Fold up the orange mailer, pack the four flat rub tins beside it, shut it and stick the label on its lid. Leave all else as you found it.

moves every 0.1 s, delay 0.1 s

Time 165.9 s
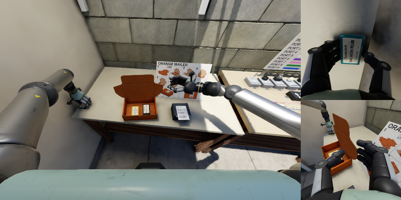C553 R533610372413524543543497590030t500475645i523523647m500523647r477523647e635579274 L364670376500600500401500516051t500536645i523467647m500467646r477467647e399571312 E500552

hold
L502498497t500487498
Lt500488498
hold
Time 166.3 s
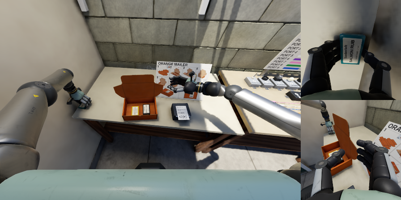C553 R533610372413524543543497590030t500475645i523523647m500523647r477523647e635579274 L364669376500600500401500517051t500536645i523467647m500467647r477467647e399570311 E500552

L500492497m500506499
L500481497
L501468497
L502457497
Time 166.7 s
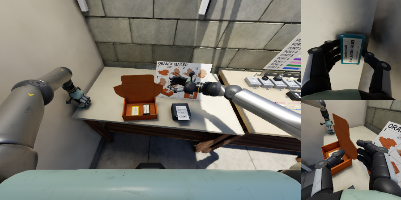C553 R533610372413524543543497590030t500475645i523523647m500523647r477523647e635579274 L364666376500600500401500517051t500536645i523467647m500467647r477467647e397566311 E500552

L508452496
L520455493500499499500
L534466489499498499500
L548482487499497500500
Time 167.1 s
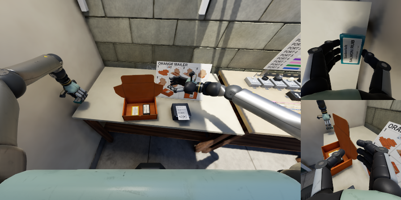C553 R534610372413524543543497590030t500475645i523523647m500523647r477523647e635579274 L368647375500600501401500516051t500536645i523467647m500467647r477467647e387551305 E500552

L557494486499496500500e491491491
L559498485500496499500e496493495
L558499485500496499500e498498498
L558499485499496500500
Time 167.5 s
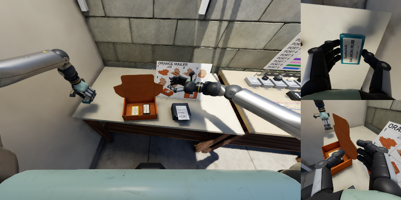C553 R533609372413524543543497590030t500475645i523523647m500523647r477523647e635579274 L390642369500600501401500511051t500536645i523467647m500467647r477467647e381545299 E500552

L557499485499497500500
L558499485500497499500e514494512
L559499486500496499500e518492515
L557499486500496500500e519498516
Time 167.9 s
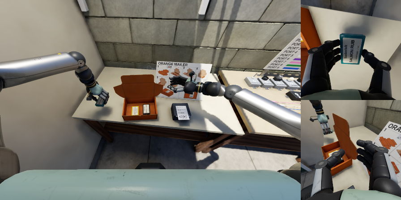C553 R533610372413524543543497590030t500475645i523523647m500523647r477523647e635579274 L416643363500600501400500505051t500536645i523467647m500467647r477467647e383544302 E500552

L557499486500496500500e521502517
L558499487499496499500e528496520
L558499490499497499500e534493522
L558499495500497500500e539497523
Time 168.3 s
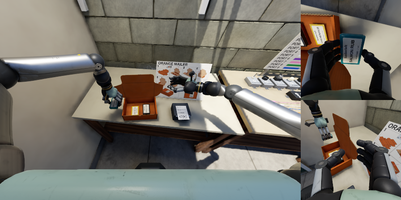C553 R533609372413524543543497590030t500475645i523523647m500523647r477523647e635579274 L441642357500600500400500499051t500536645i523467647m500467647r477467647e392543309 E500552

L556500499500496500500e541503522
L552501503500496499500e541505519
L537501504
L517499501
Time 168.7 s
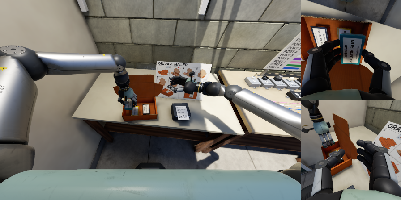C553 R533610372413524543543497590030t500475645i523523647m500523647r477523647e634579274 L466643357500600500400500493051t500536645i523467647m500467647r477467647e409543318 E500552

hold
L497499499
hold
L498509500
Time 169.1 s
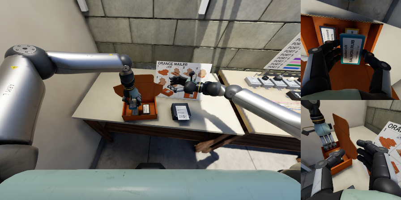C553 R533609372413524543543497590030t500475645i523523647m500523647r477523647e635579274 L471643358500600500400500493051t500536645i523467647m500467647r477467647e413543320 E500552

L498526500
L498538500
R499499499 L497540501
L497533500
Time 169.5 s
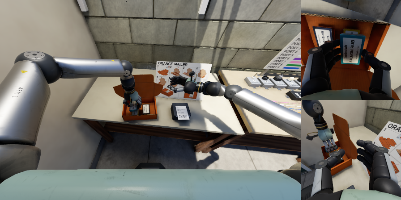C553 R533609372413524543543497590030t500475645i523523647m500523647r477523647e635579274 L470653358500600500400500493051t500536645i523467647m500467647r477467647e414549321 E500552

L498520499
L499508499
L499503499
L500501499
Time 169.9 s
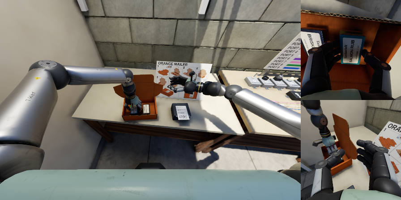C553 R533609372413524543543497590030t500475645i523523647m500523647r477523647e635579274 L470663359500600500400500493051t500536645i523467647m500467647r477467647e415556321 E500552

hold
L499500499500499500500
hold
L499500499500500500500
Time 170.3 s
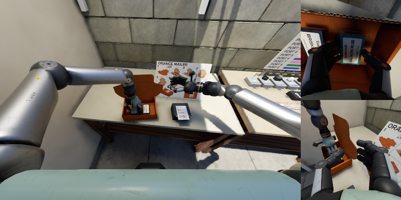C553 R533609372413524543543497590030t500475645i523523647m500523647r477523647e635579274 L470664359500600500400500492051t500536645i523467647m500467646r477467647e416556321 E500552

Lt500494499i500503500m500503500r500503500
L499499499t500499500i500500501m500500501r500500501
Lt500501500i500499500m500499500r500499500
hold
Lt500501500i500499499m500499499r500499499
L499499499t500501500i500499500m500499500r500499500
L499498499t500505500i500495500m500495500r500495500
Lt500509500i500492500m500492500r500492500
L500487499t500507500e502489502
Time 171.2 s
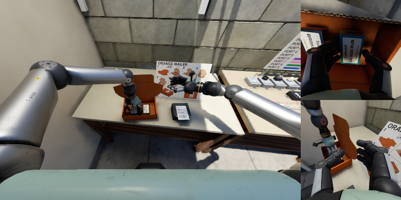C553 R533609372413524543543497590030t500475645i523523647m500523647r477523647e635579274 L470663359500600500400500493059t500540645i523463647m500463647r477463647e415556321 E500552

L500469499t500504500e498478500
L497456499502503500500t500501500e489474496
L491453498504507499500e482473492
R489498504501500499500 L483459499508515497500
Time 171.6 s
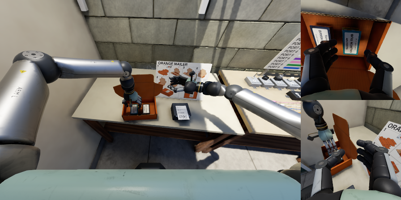C553 R533609372413524543543497590030t500475645i523523647m500523647r477523647e634579274 L469649359500600503400501496069t500545645i523457647m500457646r477458647e413547320 E500552

R473497513502499499500 L473468500513524496500
R462498517502499499500 L466476501517530495500
R461498514 L464479501518531494500
R465498509 L466480500518531495500
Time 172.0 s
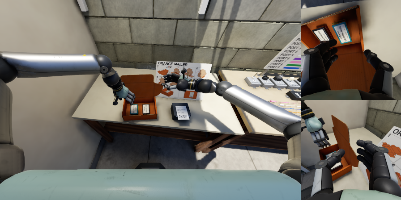C553 R522609377412524542542494591030t500475645i523523647m500523647r477523647e629583281 L457636360512597521406504534070t500545645i523457647m500457646r477457647e393539309 E500552

R470499505 L467480500518532495500
R475499502e485504516 L467480500518531495500e455508447
R478499500 L466480501518532495500e462508447
R480499499 L465480502518532495500
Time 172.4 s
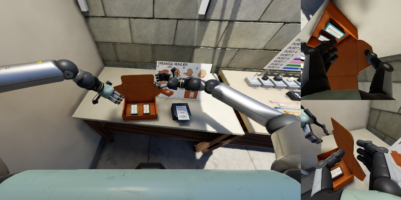C553 R509609380413524542542494590030t500475645i523523647m500523647r477523647e622587289 L444627361533587536432496573070t500545645i523457647m500457646r477457647e371541287 E500552

R480500498 L466481502518531495500
R485499498 L471484505518530495500
R494499498 L478491511516527495500
L492501515511519497500
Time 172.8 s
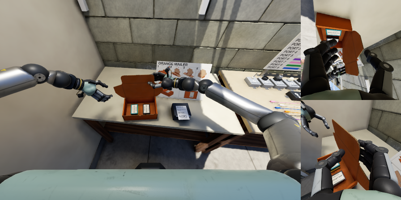C553 R502609380413524543542494590030t500475645i523523647m500523647r477523647e618589293 L431619363557574536470477593070t500545645i523457647m500457646r477457647e361546268 E500552

L507510518506509499500
L512511514
R501499499 L508506506
hold
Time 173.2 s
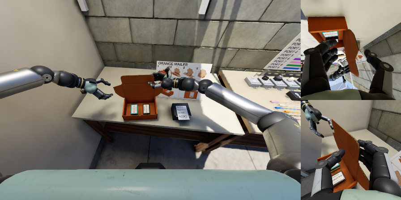C553 R502609379413524543543494590030t500475645i523523647m500523647r477523647e618589293 L432623369563570534482471594070t500545645i523457647m500457646r477457647e363547273 E500552

L500498498500500500500
hold
hold
hold
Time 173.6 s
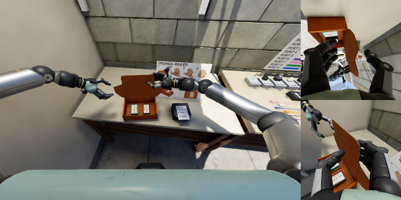C553 R502609380413524543543494590030t500475645i523523647m500523647r477523647e618589293 L432623370563570534482471594070t500545645i523457647m500457646r477457647e363547275 E500552

hold
R502499499 L500500499
L500500500
hold
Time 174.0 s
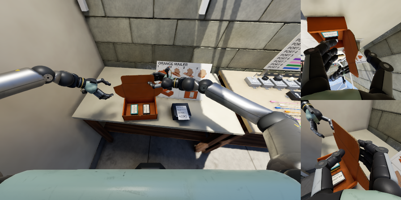C553 R502609380413524543543494590030t500475645i523523647m500523647r477523647e618589293 L432623370563570534482471594070t500545645i523457647m500457646r477457647e363547275 E500552

hold
hold
R500499497511497494500t500504500i500495500m500496500r500495500 Lt500496500i500504500m500504500r500504500
R500499496522494489500t500505500i500494500m500495500r500494500 Lt500493500i500507500m500507500r500507500
R501499497526492488500t500505500m500495500r500494500 Lt500490500i500510500m500510500r500510500
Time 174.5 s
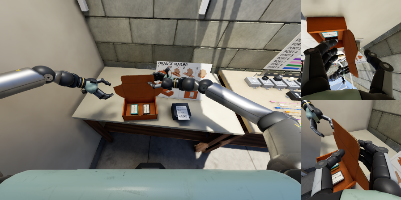C553 R502609379413524543541487590029t500476645i523522647m500523647r477522647e618588293 L432623370563570534482471594069t500544645i523458647m500458646r477458647e363547275 E500552

R501499498528492487500t500501500i500498499m500499500r500498499e501492503 Lt500488500i500511500m500511500r500511500
R501500497534492485500t500504499i500497499m500498499r500498499 Lt500488500i500511500m500511500r500511500
R501500494539491485500t500507497i500495498m500497498r500497498 Lt500494499i500503500m500503500r500503500
R501502490540492487500t500509496i500495498m500496498r500496498 L501499498t500499500i500501500r500501500
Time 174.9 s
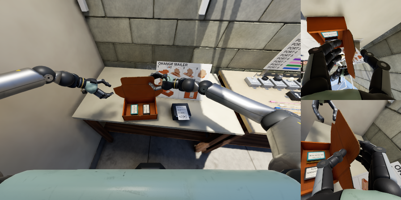C553 R502609379413523543523441578021t500480645i523518647m500519647r477517646e619586293 L432624370563570534482471594046t500533645i523469647m500469647r477469647e363547275 E500552

R501503487537493489500t500507497m500497499r500497499e505502494 Lt500498500i500502500m500502500r500502500
R502504486537494490500t500507498i500492498m500497500r500497500e505501494 Lt500495499
R502505486539495490500t500508498i500488497m500496500r500496500 Lt500487497i500507499m500508499r500507499
R502506487538497490500t500509497 Lt500498500i500502500m500502500r500502500
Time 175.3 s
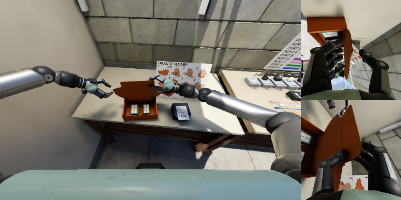C553 R502610374411513544503406533015t500483643i523521647m500515645r477514645e622586290 L432623370563570534482471594040t500529645i523472647m500472647r477472647e363547275 E500552

R501508488537498490500 Lt500496499i500503499m500503499r500503499
R501508489535498490500t500507498i500489497m500500499 Lt500504501i500499500m500499500r500499500
R501509490534499490500t500505498i500490497m500502500r500501500
R501508493531500491500t500503499i500491498r500502501
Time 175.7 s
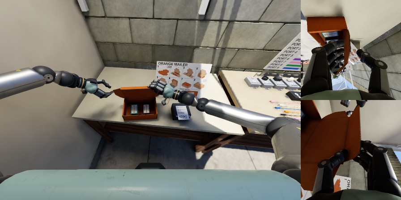C553 R502613369410500544489403479011t500483644i523521647m500512645r477510645e622589287 L432624370563570534482471594031t500524644i523475646m500476646r477476646e363547275 E500552

R501508496528501492500t500502499i500492498m500503501r500503501e495504503 Lt500502501
R501508498526501492500
R500507499525501492500t500502499
R500508500524502492500
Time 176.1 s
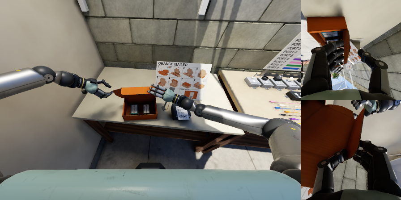C553 R503616367410492543479422441015t500482644i523521647m500515645r477513646e621592288 L432624370563570534482471594035t500527645i523474646m500475646r477475646e363547275 E500552

R500507499522502491500t500503499i500491498
R501507500521502491500
R501507500520503491500t500504499
R501507501520503490500
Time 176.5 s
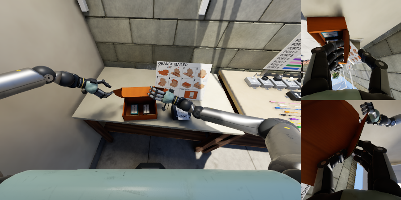C553 R503619367410488542469449419015t500482644i523520647m500515645r477513646e619593289 L432624370563570534482471594035t500528645i523474646m500475646r477475646e363547275 E500552

R501507501518503490500
R501504500512502494500t500503499i500493498
Rt500502499
Rt500501500r500501500
